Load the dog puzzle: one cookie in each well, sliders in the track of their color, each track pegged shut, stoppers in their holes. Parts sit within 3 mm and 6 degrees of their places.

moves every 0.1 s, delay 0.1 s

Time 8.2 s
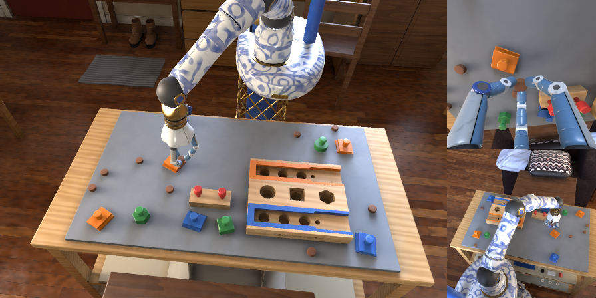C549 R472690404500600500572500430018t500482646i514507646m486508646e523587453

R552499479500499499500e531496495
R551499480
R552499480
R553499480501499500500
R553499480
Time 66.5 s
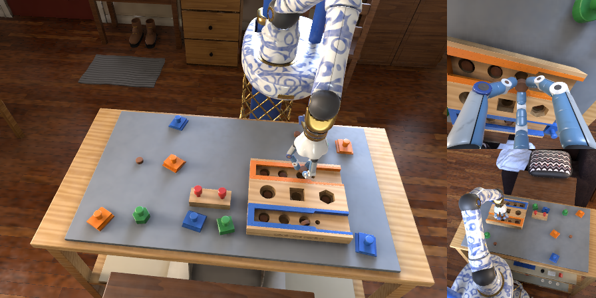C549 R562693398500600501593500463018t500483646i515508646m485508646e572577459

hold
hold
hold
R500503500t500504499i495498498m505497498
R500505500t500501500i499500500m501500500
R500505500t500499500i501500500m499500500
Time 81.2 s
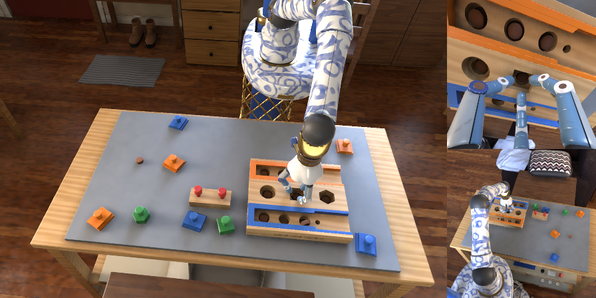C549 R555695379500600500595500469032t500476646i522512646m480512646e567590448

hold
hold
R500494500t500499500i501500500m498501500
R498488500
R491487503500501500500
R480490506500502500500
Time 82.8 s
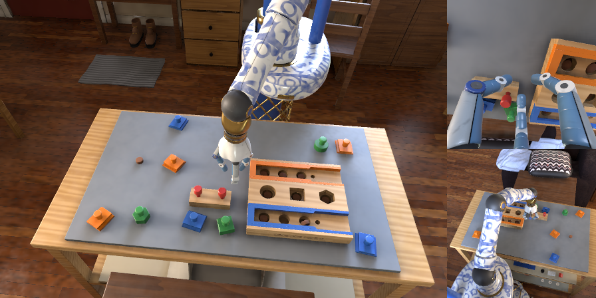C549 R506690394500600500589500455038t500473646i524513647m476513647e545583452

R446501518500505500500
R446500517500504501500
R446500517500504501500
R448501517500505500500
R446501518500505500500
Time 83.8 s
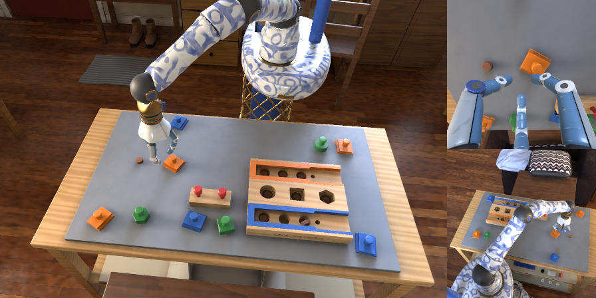C549 R450691411501600501580500440038t500473646i524513647m476513647e513596455

R457509514499505501500
R469512510499505500500
R483513505500504500500
R492511502
R497506500500501501500
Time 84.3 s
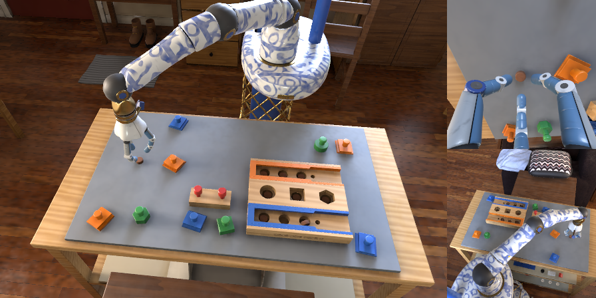C549 R433696416501600501576500435038t500473646i524513647m476513647e498610459

hold
hold
hold
hold
R500505500
R500510500i499500500m501500500
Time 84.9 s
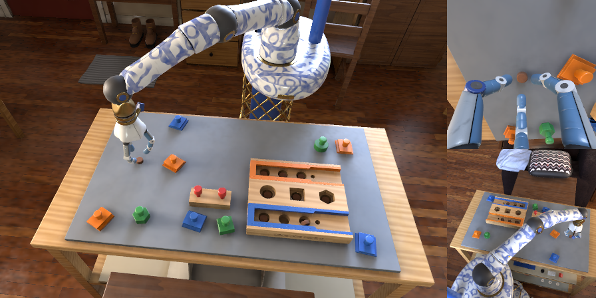C549 R433698416500600500575500434038t500473646i524513647m476513647e498611459

R500515499t500503499i494497498m505497498
R500516499t500502500i497499500m502499500
R500514500t500507500i494497500m506497500
R500508500499500500500t500509501i497498501m507496501
R500504500t500504500i496498500m504498500
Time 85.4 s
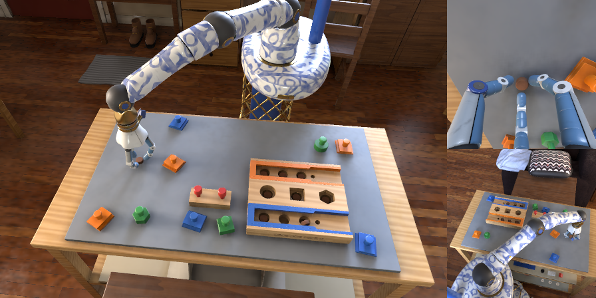C549 R433705416500600501575500434028t500478646i519511647m481511647e497615459

R500501500t500504500i495497500m504497500
Rt500503499i495497498m504498498
Rt500506497i492495496m508495496
Rt500509496i489494494m511494494
Rt500508496
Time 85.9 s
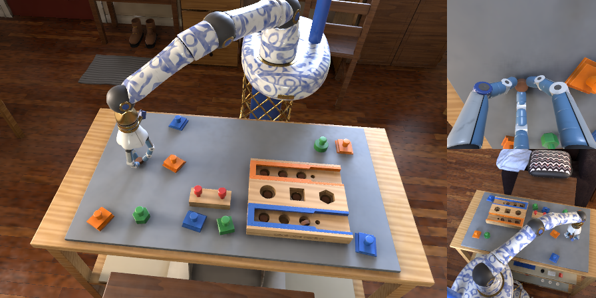C549 R433705416500600500575500434019t500483646i515509646m485508646e497615459

hold
hold
R500494500t500507497
R501487500
R506481498
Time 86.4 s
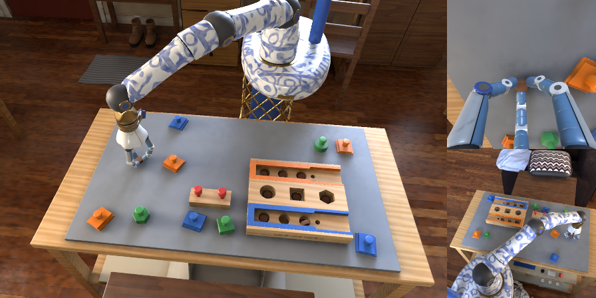C549 R433704416500600500575500434018t500484646i515509646m485508646e497615459

R512479494
R524479488
R536480482500499500500
R545483477e534475486
R549488475
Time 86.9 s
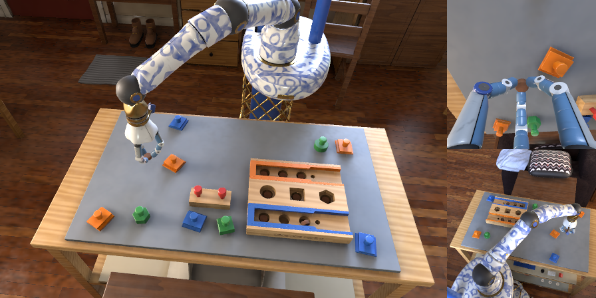C549 R445693410500600499576500435018t500484646i515509646m485508646e505603456

R551490473501499499500
R551491473
R552492473
R552492474500499500500
R551491474
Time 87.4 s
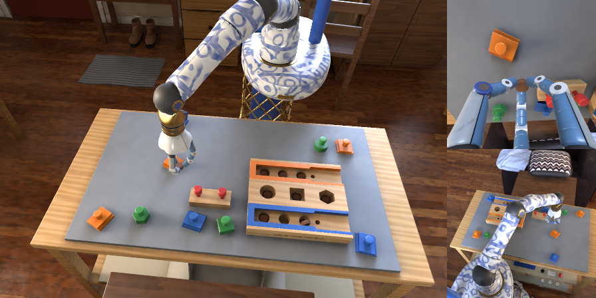C549 R471689397500600500576500435018t500484646i515509646m485508646e522594451

R551491474e532495492
R551492474500499499500
R552492474
R551491474
R551491473500499500500
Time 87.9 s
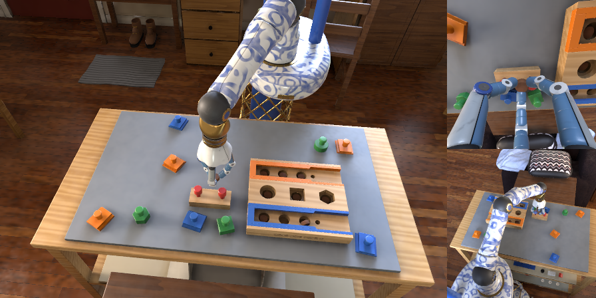C549 R498684383500600500577500437018t500484646i515509646m485508646e538591447

R551492473
R551493473i490493495m511496495
R551496474500499499500
R551500474e521518491
R549507475
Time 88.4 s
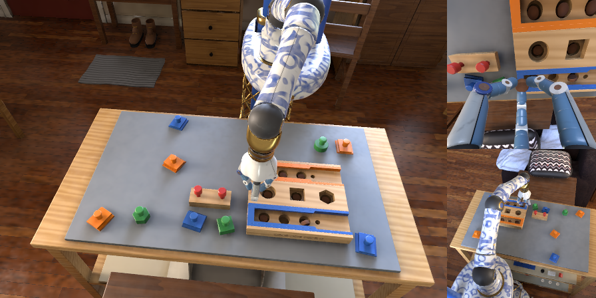C549 R526681370500600500578500438018t500484646i516509646m486509646e550595444

R546514476500499500500
R533522482
R521525489499499499500
R510521495
R503514498
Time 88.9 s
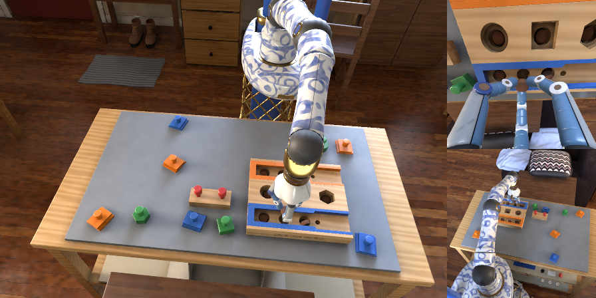C549 R544690361500600501579500439018t500484646i516508646m486509646e557609439

R500507500
Ri489495494m509495495
hold
R500500500
hold
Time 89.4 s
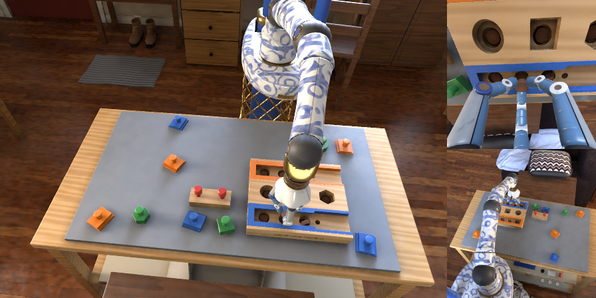C549 R544693361500600500579500439018t500484646i515509646m485508646e557611439

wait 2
R500503500t500504499i495497498m505498498
R500506500501499501500t500499500i499500500m501500500
R500506500i501500500m499500500
R500504500t500498500i501501500m499501500
Rt500498500i502501500m498501500
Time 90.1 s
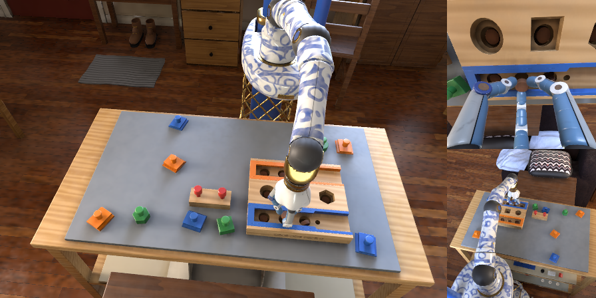C549 R544695361500600501580501440021t500482646i516510647m484509646e557613438

R499499500t500497500m498502500
R499494500t500494500i505503500m495503500
R500488500t500494500m495503500
R500482501
R500479501
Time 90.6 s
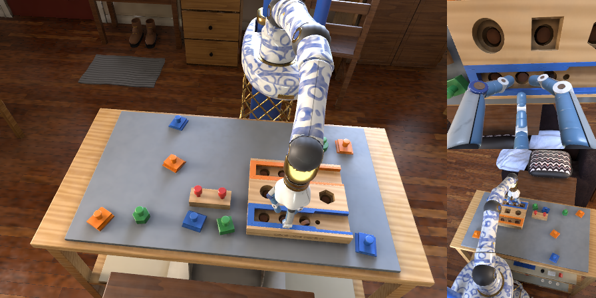C549 R544693360500600501580501440032t500476646i521512647m480512646e557612438

R500485501
hold
hold
hold
Rt500494500i505503500m495503500
Rt500488500i510506500m490506500
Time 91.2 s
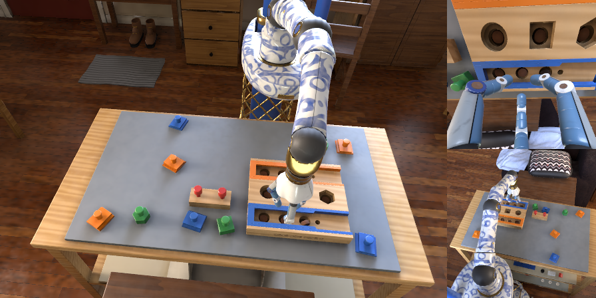C549 R544688361499600501580501440035t500474646i522513647m478513646e557609439

Rt500484500i514508500m486508500
Rt500483500i516509500m484509500
Rt500483500i516509500m484509500
Rt500483500i516509500m484509500
Rt500483500i516509500m484509500
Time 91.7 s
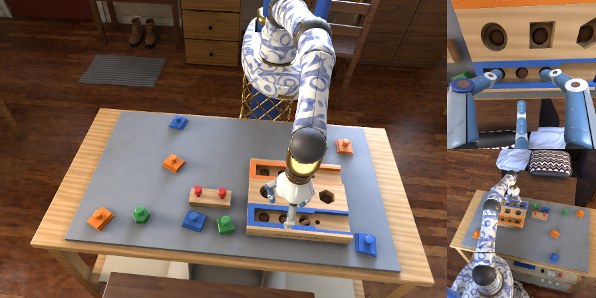C549 R544688361499600501580501440078t500452646i540523647m460523647e557609439

Rt500483500i516509500m484509500
Rt500485501i516509500m484509500
Rt500485500i516509499m484509499
R503498503502497500500t500491500
R507497508504493500500t500491499m495503500
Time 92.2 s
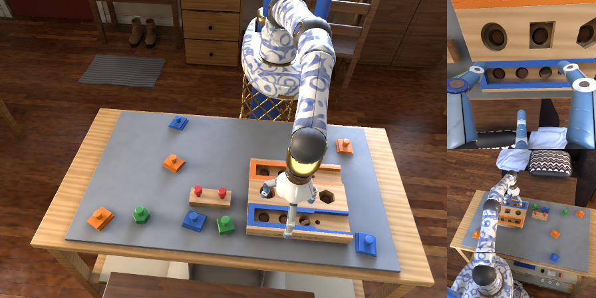C549 R544688361499600501580501440135t500425647i566538647m434538647e557609439

R513495516506490501500t500496499
R518493524507487501500t500498500
R521494527509485500500
R520497526509485500500
R514502519508487500500
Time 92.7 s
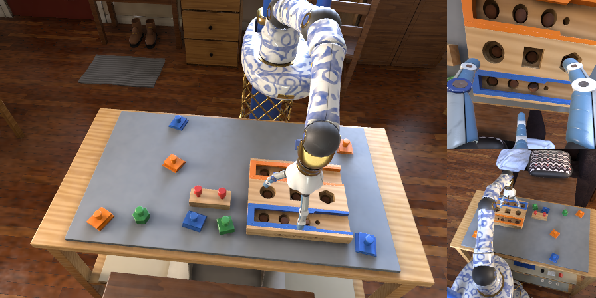C549 R551685370498599511590507456142t500418647i571541646m429541647e562603442

R508506511506491500500
R503506504504495500500
R501503501502498500500
hold
hold
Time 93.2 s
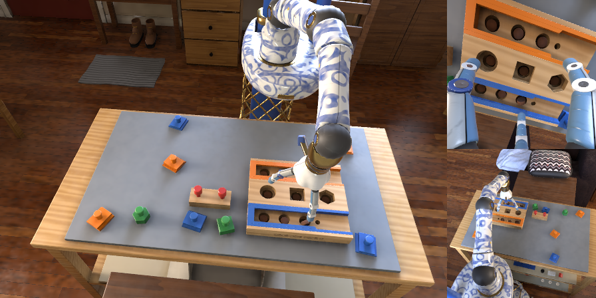C549 R555687376495598519595510471142t500418647i571541646m429541647e565603442

hold
R499507500e503505499
R499513501
R501515501
R500512500
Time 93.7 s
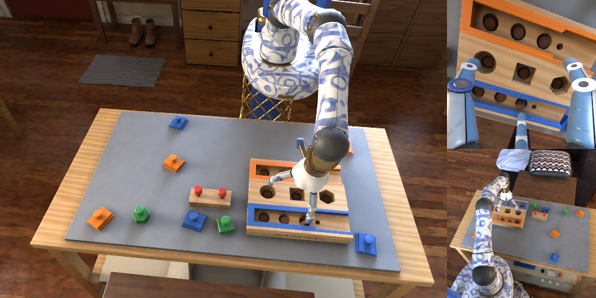C549 R555690376496598520595510471142t500418647i571541646m429541647e566605441

R500509500
R500505500
R499502504
R498501507
R497500510
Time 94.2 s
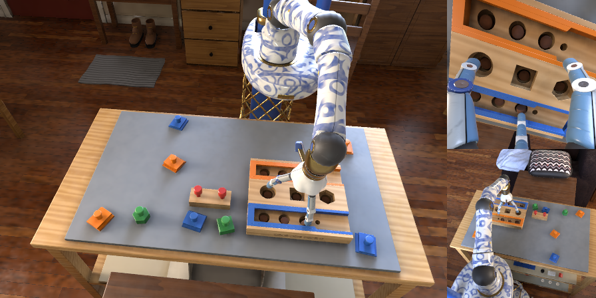C549 R555694377496598519595510471142t500418647i571541646m428542646e566606441

R497500511
R497501510
R497503509
R498504506m503498501
R500506502
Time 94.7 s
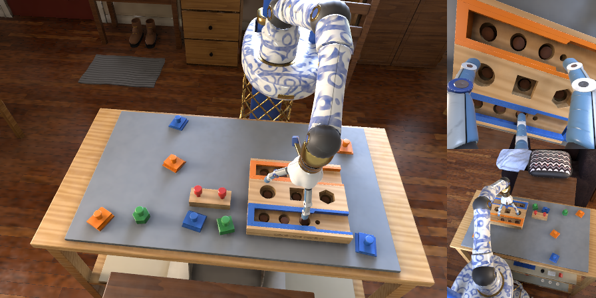C549 R553694382496598518595509470142t500418647i571541646m427542646e567599444

R501507498
R501507497m504497502
R501507497
R501507498m502498502
R500505499
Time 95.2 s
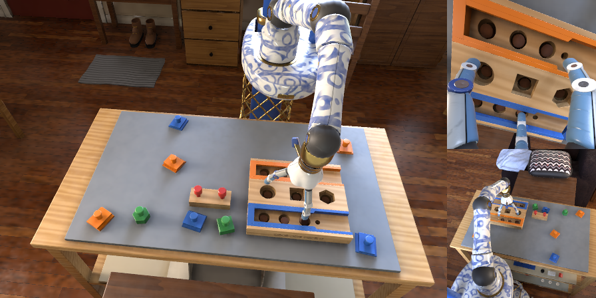C549 R554694380496599516595509470142t500418647i571541646m431540647e567600444

R500500499m500499501
R501492498m499500500
R501483497
R500479498m498501500
R500482498m498501499
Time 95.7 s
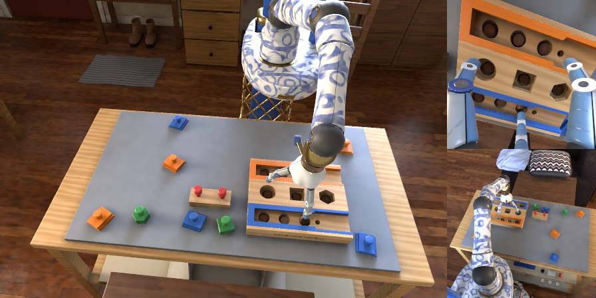C549 R554690379496598518595510470142t500418647i571541646m431540648e567600443

R501490498
hold
hold
hold
R500508498
R501516496
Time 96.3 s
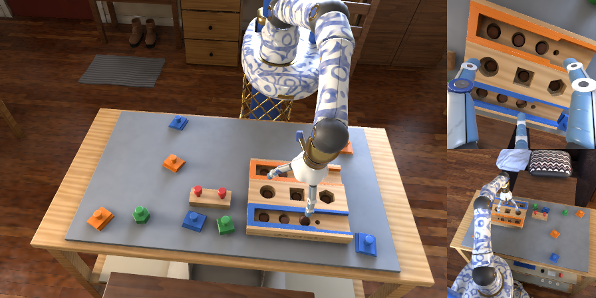C549 R554686379495598519595510471142t500418647i571541646m429541647e566599444

R501518497
R500514500
R499509506
R497504510
R497501511e506490505
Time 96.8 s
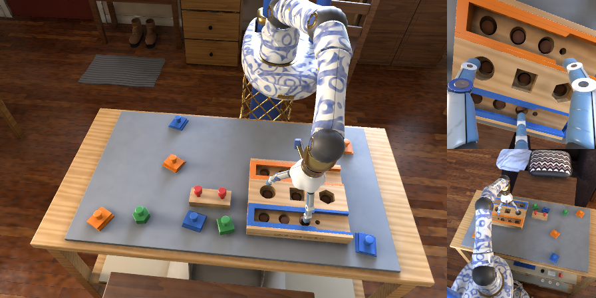C549 R554693379496598520595510470142t500418647i571541646m429541647e566603442

R497501509
R499502505
R500504501
R501504498
R501504497
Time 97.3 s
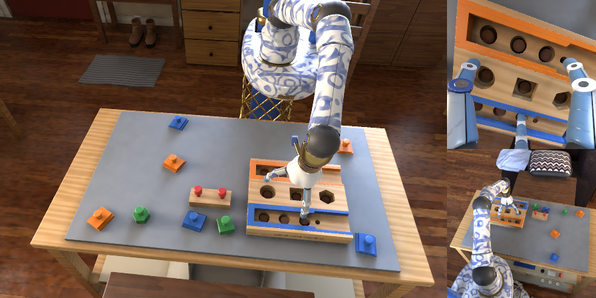C549 R553695382496598519595510470142t500418647i571541646m429541647e568600444

R501504497
R500503497
R500502498
R500501499
hold
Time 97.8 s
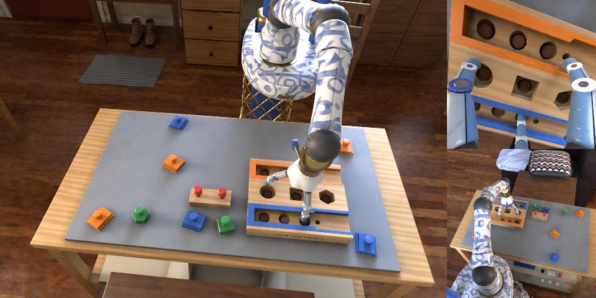C549 R553696381496598519595510471142t500418647i571541646m429541647e567602443

hold
hold
R500501499
R501500498
R501498498m500501500
R500493499
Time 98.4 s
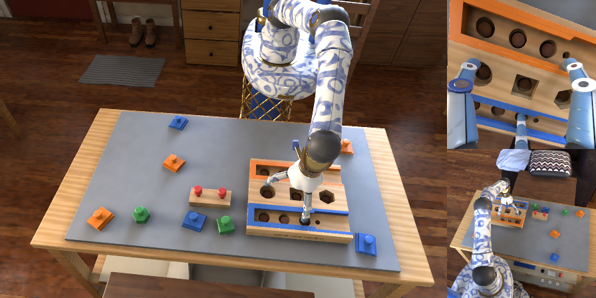C549 R554696380496598519595510471142t500418647i571541646m429541647e567603442

R500484499
R500477498
R500478498m500499500
R500483498
R500491499
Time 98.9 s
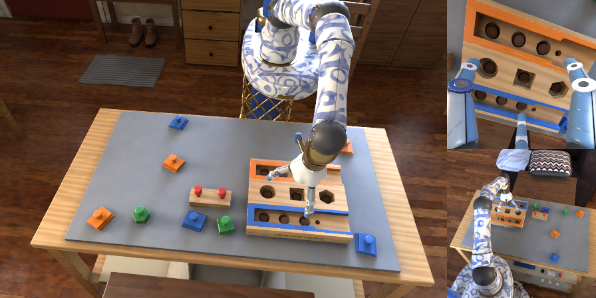C549 R554687379495598519595510471142t500418647i571541646m429541647e566600444

hold
hold
hold
R498500507500504500500
R495500515500509500500
R492499526499514500500
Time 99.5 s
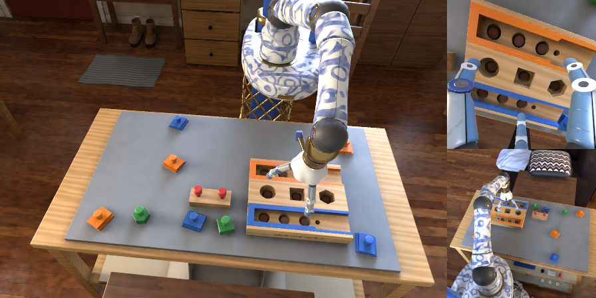C549 R554686380496598519594510469142t500418647i571541646m429541647e566598444

R489499535499516500500
R486499545500517499500e504465522
R483500552500517499500
R483503554501517500500
R484506552501517500500
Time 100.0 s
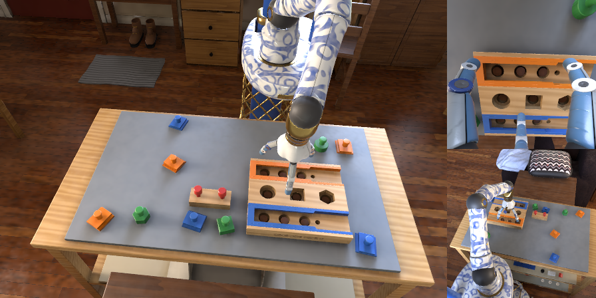C549 R547686399502598518582509443142t500418647i571541646m429541647e567582454

R487512541501517500500
R490516530502516500500
R494516516502513500500
R497514507501509500500
R499511502501505500500
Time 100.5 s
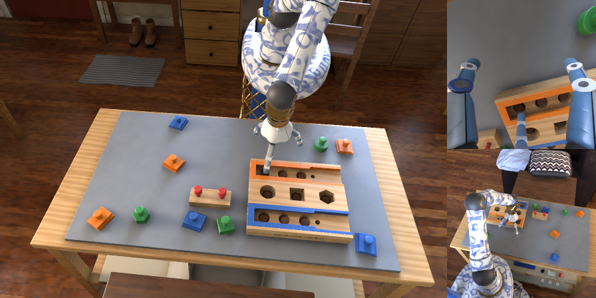C549 R541692418507598518562509422142t500418647i571541646m429541647e565575459

R500510500e503507494
R501506501e504504497
R502502502
R503501502
Rm502500501
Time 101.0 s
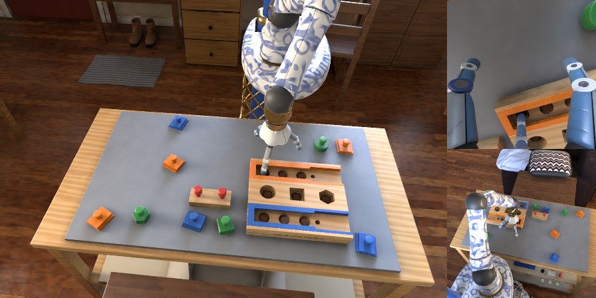C549 R541696419508598518559510420142t500418647i571541646m427541646e566577457

Rm503500501
hold
R500497501m504499502
R501493501
R500484500m502499501
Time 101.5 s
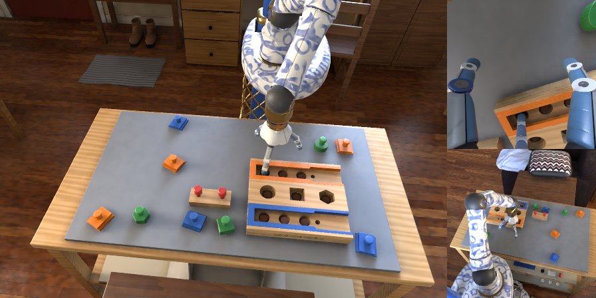C549 R542696419508598518559510420142t500418647i571541646m429541646e566576458

R500476500m499500500
R500476500
R500482500
R500490500
hold
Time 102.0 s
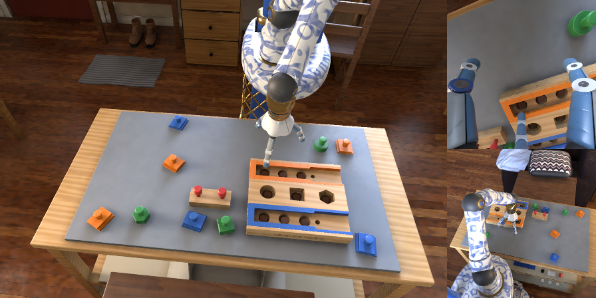C549 R542686419508598518559510420142t500418647i571541646m429541647e566571463

hold
hold
R495500500500504501500t500506500i494497501m505497500
R490500500499509502500t500511500i489494501m510494500
R483501499499513503500t500511500i489494500m509495499
